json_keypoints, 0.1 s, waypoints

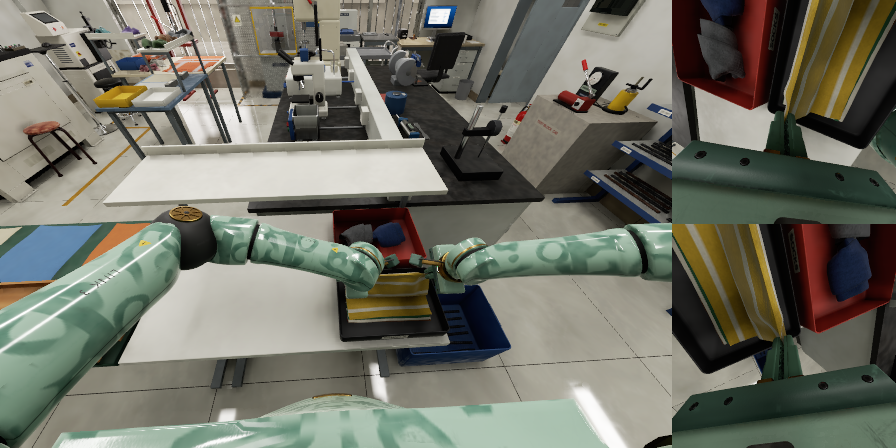R 415 -283 126, 39 -1 -92, 92 0 39, 3. L 415 -63 128, 39 -1 -92, -92 0 -39, 3. Base. Head -3 48. Camera 112 -5 686, 67 -3 -74, -5 -100 0
{"right": {"points": [368.1, -281.9, 236.4, 404.9, -283.3, 121.6, 425.9, -283.3, 130.6]}, "left": {"points": [367.8, -62.3, 238.1, 404.3, -63.5, 123.2, 425.6, -63.4, 132.3]}, "base": [0.0, 0.0, 0.000], "head": [-0.051, 0.836]}

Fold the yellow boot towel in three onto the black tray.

{"right": {"points": [377.2, -282.2, 240.9, 415.9, -283.0, 126.6, 438.4, -282.9, 136.9]}, "left": {"points": [378.2, -62.3, 241.8, 415.7, -63.3, 127.0, 439.5, -63.2, 137.8]}, "base": [0.2, 0.3, 0.000], "head": [-0.054, 0.838]}
